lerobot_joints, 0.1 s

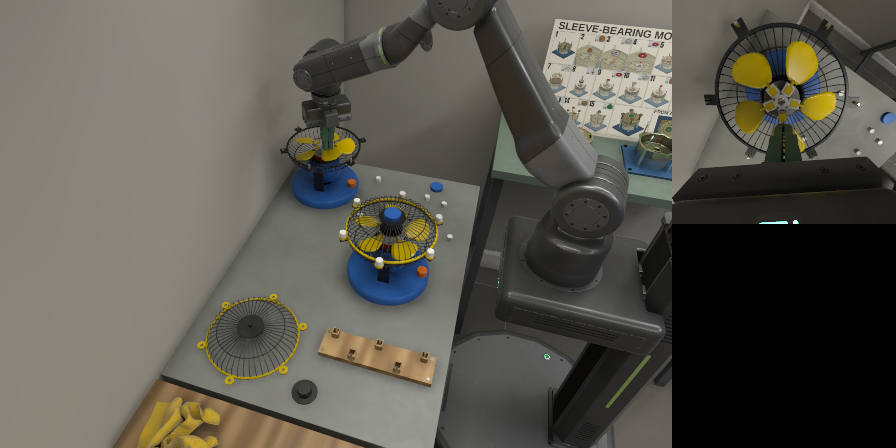R joints 10 49 68 -1 63 -135, 636 -167 174, 1 -2 -100, -81 -59 0, 2. Torso joints 482. Base. Camera 287 779 862, 24 -68 -69, -95 -31 -2
{"j1.pos": 9.7, "j2.pos": 48.8, "j3.pos": 67.8, "j4.pos": -0.9, "j5.pos": 62.6, "j6.pos": -135.4, "grip.pos": 2, "t1.pos": 481.8, "forward.pos": 0.0, "left.pos": 0.0, "turn_left.pos": 0.0}

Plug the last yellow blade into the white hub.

{"j1.pos": 9.6, "j2.pos": 49.0, "j3.pos": 68.4, "j4.pos": -1.2, "j5.pos": 61.3, "j6.pos": -135.2, "grip.pos": 0, "t1.pos": 481.9, "forward.pos": -0.1, "left.pos": 0.0, "turn_left.pos": 0.0}
